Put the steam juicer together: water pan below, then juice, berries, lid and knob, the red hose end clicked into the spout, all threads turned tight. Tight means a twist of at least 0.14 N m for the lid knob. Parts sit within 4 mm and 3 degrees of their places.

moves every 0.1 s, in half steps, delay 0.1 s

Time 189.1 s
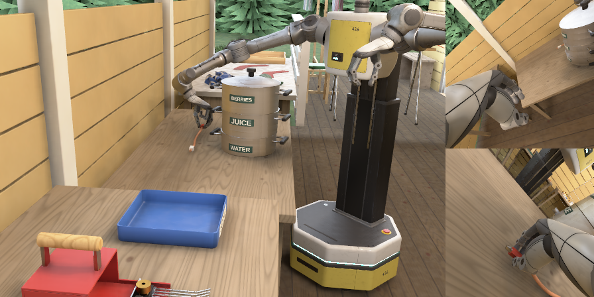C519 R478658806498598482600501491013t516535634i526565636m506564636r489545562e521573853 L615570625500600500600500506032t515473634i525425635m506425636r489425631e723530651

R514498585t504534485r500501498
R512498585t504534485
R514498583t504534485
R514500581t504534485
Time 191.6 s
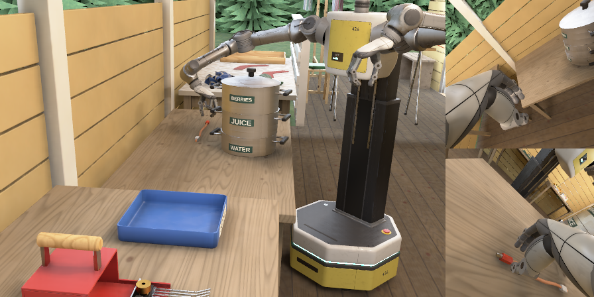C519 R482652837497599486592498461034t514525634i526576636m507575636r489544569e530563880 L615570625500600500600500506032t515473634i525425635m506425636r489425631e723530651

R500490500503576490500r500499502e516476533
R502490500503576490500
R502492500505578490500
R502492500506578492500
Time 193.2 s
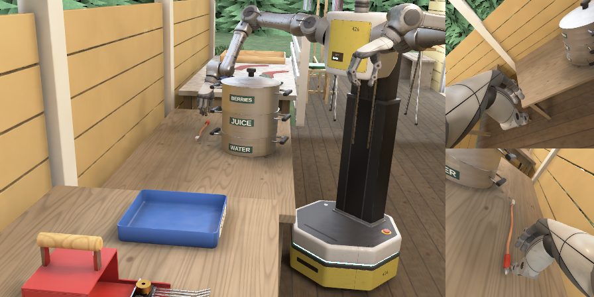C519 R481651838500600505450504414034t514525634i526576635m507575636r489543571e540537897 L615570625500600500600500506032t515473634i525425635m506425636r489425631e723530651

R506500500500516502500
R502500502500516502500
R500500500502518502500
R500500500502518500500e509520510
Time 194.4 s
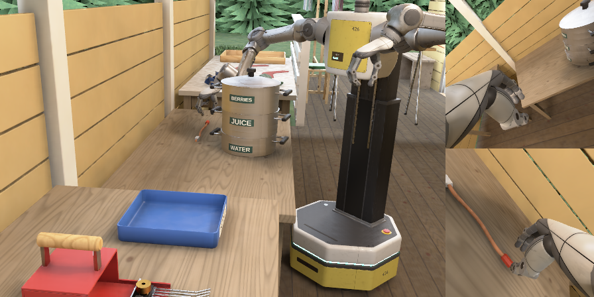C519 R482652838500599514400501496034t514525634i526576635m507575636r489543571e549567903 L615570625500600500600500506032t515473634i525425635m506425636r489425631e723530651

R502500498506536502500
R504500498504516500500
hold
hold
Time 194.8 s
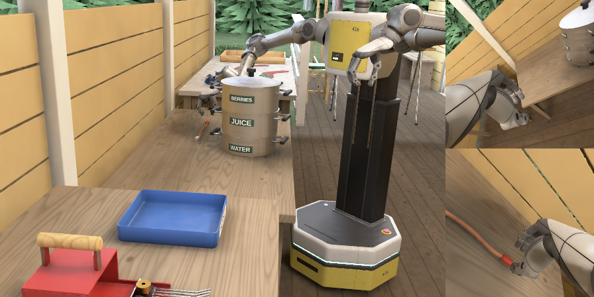C519 R482652837502599517401500513034t514525634i526576635m507575636r489543571e548572900 L615570625500600500600500506032t515473634i525425635m506425636r489425631e723530651

hold
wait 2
R500500500
hold
hold
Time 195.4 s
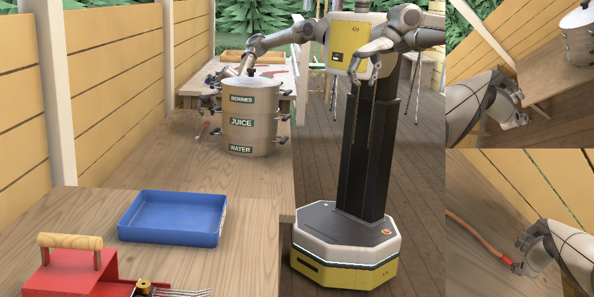C519 R482652837502599517401500512034t514525634i526576635m507575636r489543571e548572899 L615570625500600500600500506032t515473634i525425635m506425636r489425631e723530651

R502498500
R502498498
R500498494 B500500498
R497498490500498500500 B499500496
R497498486 B499500495
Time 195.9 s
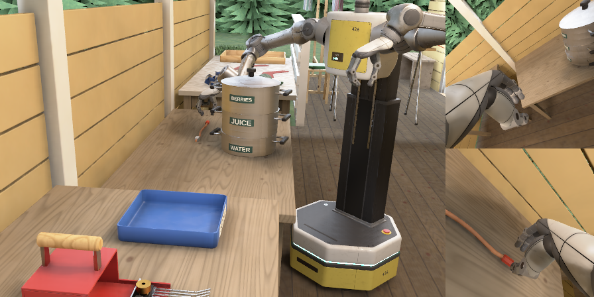C519 R482652837502598517401500512034t514525634i526576635m507575636r489543571e548573899 L614570626500600500600500505032t515473634i525425635m506425636r489425631e722530651

R497498482500496500500 B499500493
R495500478500496500500 B499500491
R493500472500496500500 B498500489
R490498468500496500500 B498500488
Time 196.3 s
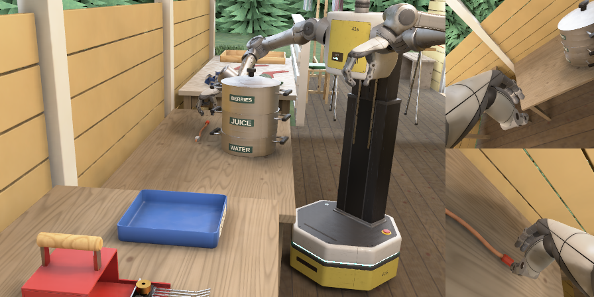C519 R482652837502598517401500512034t514525634i526576635m507575636r489543571e549575899 L610570627500600500600500503032t515473634i525425635m506425636r489425631e719530650

R492498464500494500500 B498500487
R490498460500494500500 B498500485
R490498454498494500500 B498500484
R488498453498492502500 B497500482
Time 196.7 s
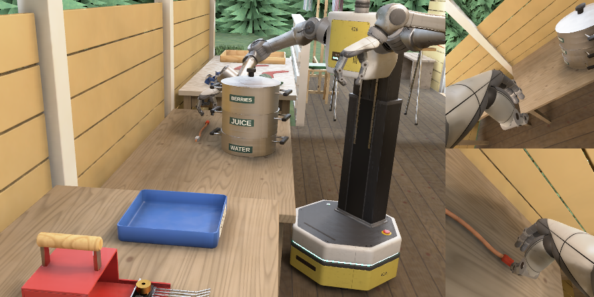C519 R482652837503598517401501512034t514525634i526576635m507575636r489543571e551580899 L603570630500600500600500499032t515473634i525425635m506425636r489425631e713530648

R487498449500492502500 B497500481
R487498447500492500500 B497500480
R485498445500492500500e474516459 B497500479
R483498441500490500500 B496500478
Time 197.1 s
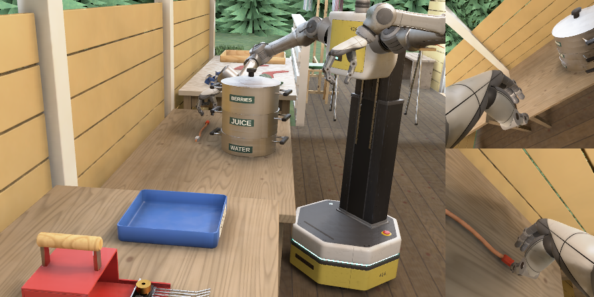C519 R482652837502598517401500512034t514525634i526576635m507575636r489543571e553584899 L595570635500600500600500493032t515473634i525425635m506425636r489425631e706530646

R483498439500490500500 B496500477
R485498437498490500500 B497500477
R485498437498490502500 B497500476
R483500435500490502500 B496500475
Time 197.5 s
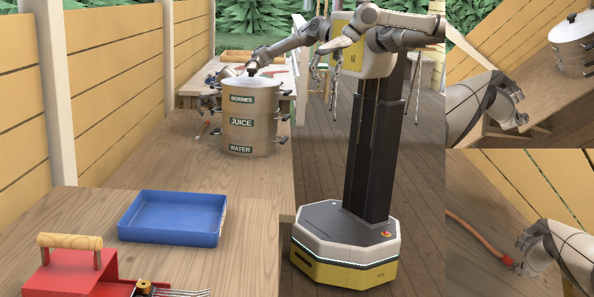C519 R481652837502599517401500512034t514525634i526576635m507575636r489543571e556588898 L585570641500600500599500486032t515473634i525425635m506425636r489425631e696530645

R483500433500490500500 B496500475
R485496433498490500500 B496500475
R485496433498490500500e469510450 B496500475
R483498433500490500500e469508450 B496500475
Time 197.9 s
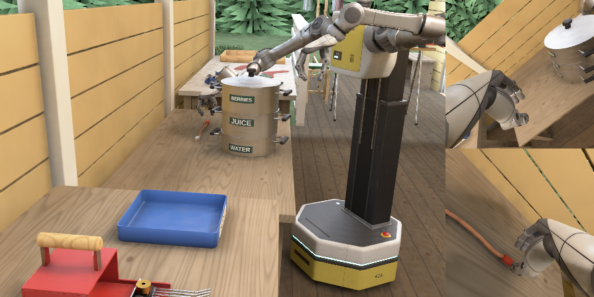C519 R482652837502599517401500512034t514525634i526576635m507575636r489543571e559591897 L575570648500600500598500479032t515473634i525425635m506425636r489425631e686530644

R483498435500490502500e471510447 B496500475
R483498435500490502500e473510449 B496500475
R485498437500490500500 B497500476
R485498439498492500500 B497500477
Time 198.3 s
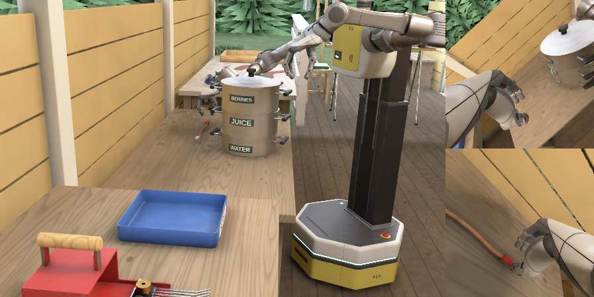C519 R482652837502598518401500512034t514525634i526576635m507575636r489543571e562593895 L566570656500600500596500472032t515473634i525425635m506425636r489425631e676530644

R485498439498492500500 B497500477
R485498443500492500500 B496500478
R485498445500492502500 B496500479
R487498449500492502500 B497500480
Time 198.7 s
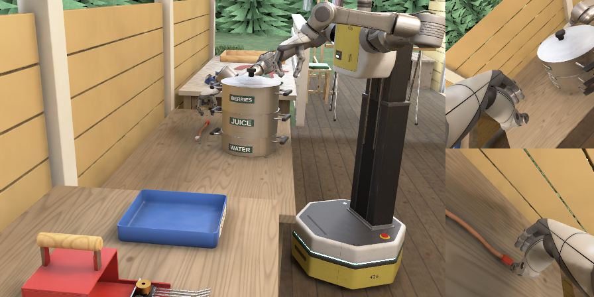C519 R482652837503598517401500513034t514525634i526576635m507575636r489543571e565595893 L558570663500600500594500465032t515473634i525425635m506425636r489425631e668530644

R487498451498492500500 B498500481
R488498455498492500500 B498500482
R488498459500494500500e480494467 B497499483
R490498460500494502500 B497499485
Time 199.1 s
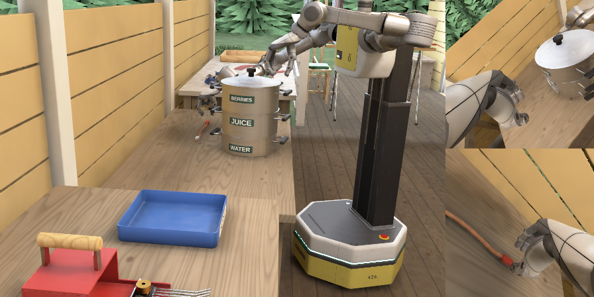C519 R482652837503598517401501513034t514525634i526576635m507575636r489543571e567595891 L551570670500600500592500460032t515473634i525425635m506425636r489425631e660530645

R492498466500494502500 B498500487
R494498470500494500500 B498501488
R493498472 B498500489
R495498478498498500500 B499500491
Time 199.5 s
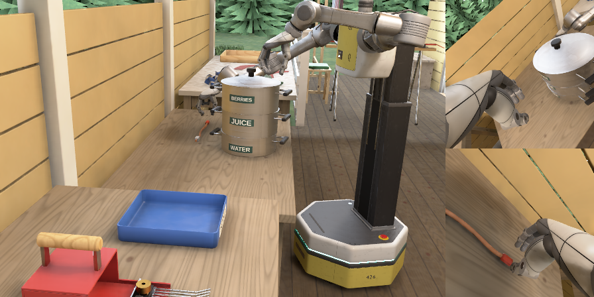C519 R482652838502598518401500513034t514525634i526576635m507575636r489543571e568595890 L547570674500600500590500457032t515473634i525425635m506425636r489425631e655530645

R497498484498498500500 B499500493
R497500490500498500500 B499500495
R500498492 B499500497
hold
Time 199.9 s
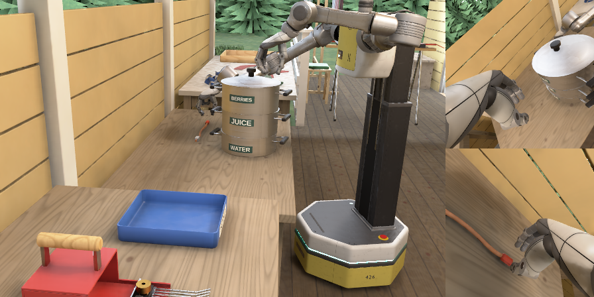C519 R482652838503598517401500513034t514525634i526576635m507575636r489543571e569595889 L546570677500600500590500456032t515473634i525425635m506425636r489425631e653530646

hold
hold
hold
R500516502500498500500
R500534502
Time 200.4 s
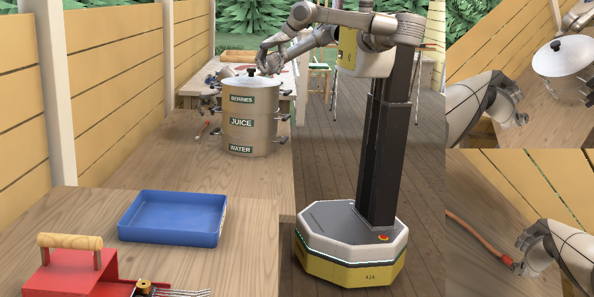C519 R482652838502598517401500513034t514525634i526576635m507575636r489543571e569595889 L546570677500600500590500456032t515473634i525425635m506425636r489425631e653530646

R500544502500498500500
R500542502
R500536502
R502528502
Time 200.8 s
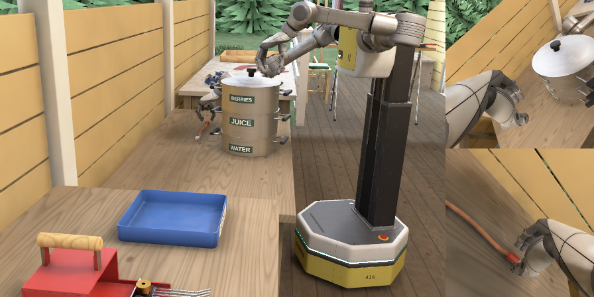C519 R481661838503598518401501512034t514525634i526576635m507575636r489543571e571599886 L546570677500600500590500456032t515473634i525425635m506425636r489425631e653530646

R502516502
hold
hold
Ri500501501
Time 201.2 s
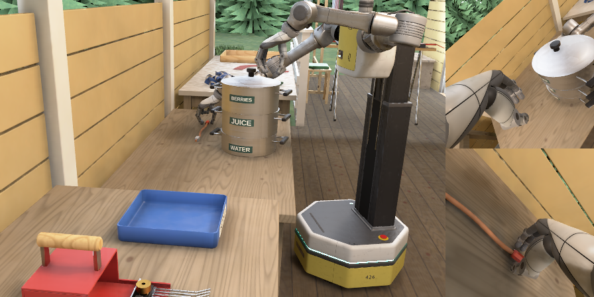C519 R481664838502598518401500512034t514525634i525575635m507575636r489543571e571599886 L546570677500600500590500456032t515473634i525425635m506425636r489425631e653530646

Rt500502500i500500501m500497500
Rt501505500i500497500m500494499
Ri500496500m500494499
Rt501504500i500495500m500494500
Rt501504500m500495500
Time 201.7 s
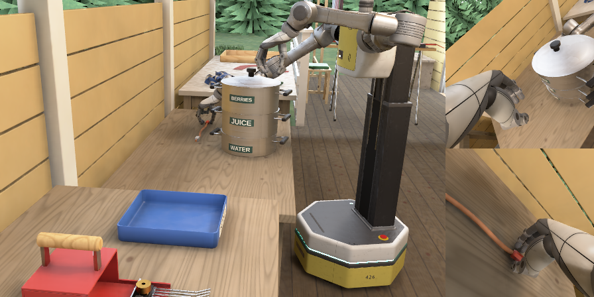C519 R481664837502598517401500512026t515530634i525574635m507569635r489543571e571599886 L546570677500600500590500456032t515473634i525425635m506425636r489425631e653530646

Ri500494500m500495500
Rt501504500i500494500m500495500
Rt500499500i500494500m499500500
Ri500493500m500501500
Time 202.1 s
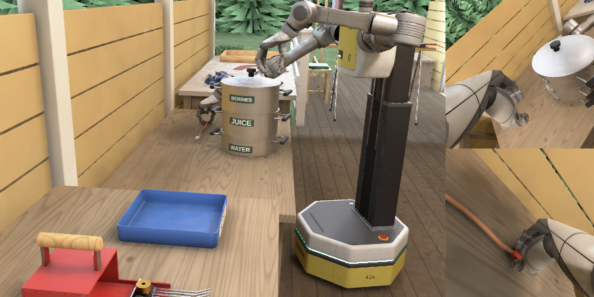C519 R481664837502598517401500512018t516532634i525569636m507565636r489543571e571599886 L546570677500600500590500456032t515473634i525425635m506425636r489425631e653530646

Ri500493499
Ri500492499
hold
Rt501514496i499493497m499493497r500500499
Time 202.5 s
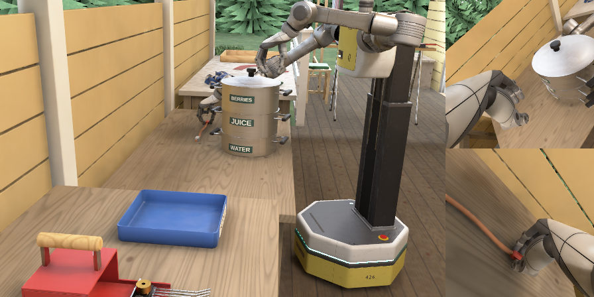C519 R481664837502598517401500512018t515530634i526563636m507566636r489543571e571599886 L546570677500600500590500456032t515473634i525425635m506425636r489425631e653530646

Rt503527491i498488495m499488494r500500497
R504500502t504535486i497484493m499485493r500500497
R504484502t504533487i496483493r500500497
R502464502500498500500t503532487r500500497
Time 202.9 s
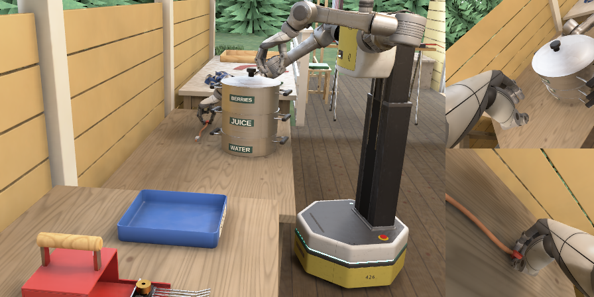C519 R481664837502598517401500512013t516534634i526563635m507564635r489543568e571599886 L546570677500600500590500456032t515473634i525425635m506425636r489425631e653530646

R500440504t502525491i497486495m499489495r500500497e487474517
R502432502t502523492i499487495m500491496r500501497e485470517
R502436502t502524491i498486494m500490495r500501497e487472511
R502448502t502528490i497484494m499488495r500501497
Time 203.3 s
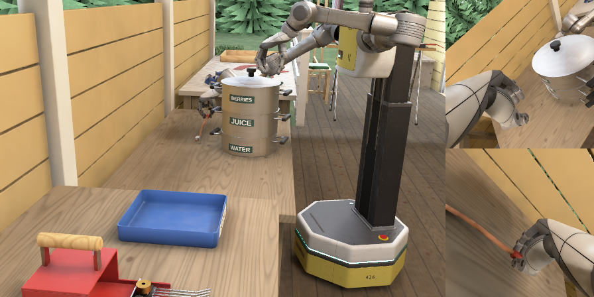C519 R481652838501598517401500511014t516533634i526563636m507564635r489544564e569594890 L546570677500600500590500456032t515473634i525425635m506425636r489425631e653530646

R500468502t502523492i498487496m499490496r500501497
Rt502523492
Rt502523492r500501499
R502498502t502523492i497487495r500501499
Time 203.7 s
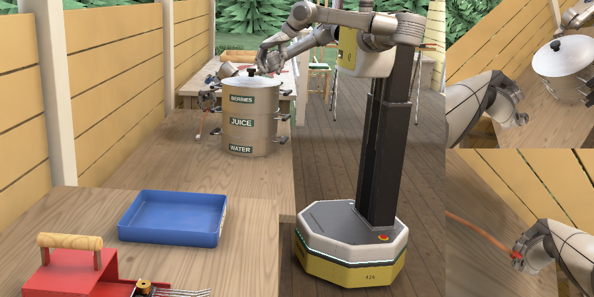C519 R481647838502598518401500511014t516533634i527563636m507564635r489545561e568592891 L546570677500600500590500456032t515473634i525425635m506425636r489425631e653530646

R502498502500498500500t502523492 L500502504t500498500i500501500m500502500r500501500
R502498508500486500500t502523492 L491520511506496502500t501495500i500504500m500505500r500505500
R503496516498472500500t502523492 L477546517512492503500t501495500m500505500
R503496524498458500500t502525491m499489495 L463570524518490505500t501495500i500504500m500505500r500505500
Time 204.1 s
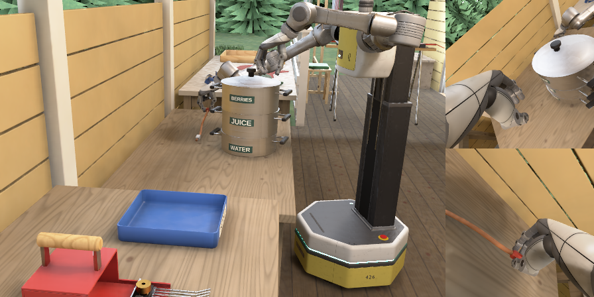C519 R481647838501598518400500504014t516533634i527563636m507564635r489546560e569591894 L544573678499600503590502457025t515470634i525428635m506429636r489428631e652533645

R503496528500450500500t502525491 L454586530522488507500t501496500i500504500m500505500r500505500
R506498530500446500500t502528490i496485494m499488494 L448598533524486509500t501496500i500504500m500505500r500505500
R506496530498446498500t503531488i496483493m499486493 L446606535527484511500t501496500i500504500m500506500r500505500
R506494530498446498500t503532486i496482492e507456550 L448606535524484509500t501496500i500504500m500506500r500505500
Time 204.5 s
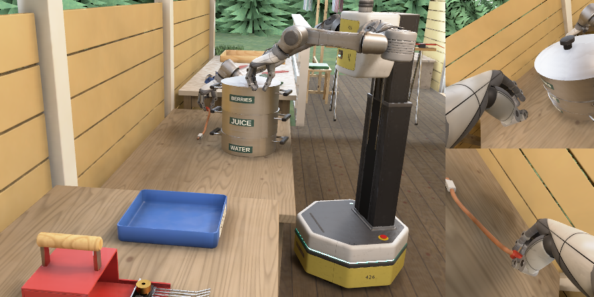C519 R482646844495598517405500468013t516533634i526563636m507563635r489546560e573586906 L533592684494598519594512467015t516465634i525432635m506435636r489434631e645550646

R505492528498446500500t503532486e500450542 L452608537522486509500t501496500i500504500m500506499r500505500
R507494526498446500500t503532486 L460612538516490507500t501496500i500504500m500506499r500505500
R511494523498446500500t503532487 L470614542510494505500t501496500i500504500m500505500r500505500
R513494521500446498500t503532487 L480606543t501496500i500505500r500505500
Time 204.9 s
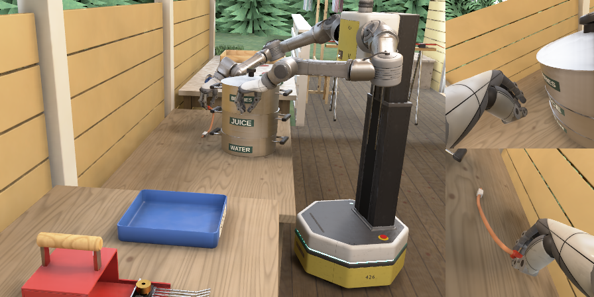C519 R482645848489598514425501434013t516534634i525563636m506563635r489546560e573575915 L523615692487594532595521477003t517460634i525437635m506443635r489440631e639569651

R515494519500446498500t503532487 L486594545500498502500t501496500i500505500
R517494517500446498500t503532487 L492578546t501496500i500505500
R519494515500448500500t502532487 L496560546t500498499i500502499m500501499
R521492511500446500500t502532487 L498542540t501487495i498507497m500504498
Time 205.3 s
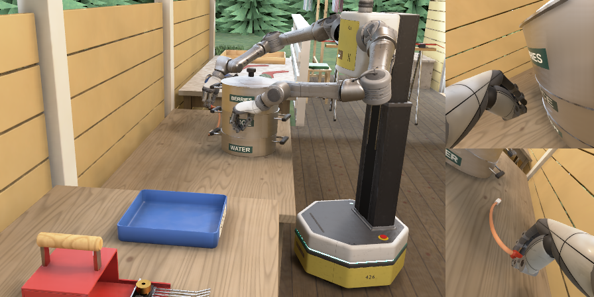C519 R485645852485598509455502410013t516534634i525563636m506563635r489546560e571565917 L520634702487593533595521478000t518455634i525443636m506445635r489445631e635583657

R524492507500446498500t502532487 L500526532t503475489i497513494m500508496
R528492499500446498500t502532487 L501514518t503473487i497515493m500508496
R532492492500446498500t502532487 Lt501483493i498511496m500505498
R535492488500446498500t502532487 Lt501493497i499505498m499502499
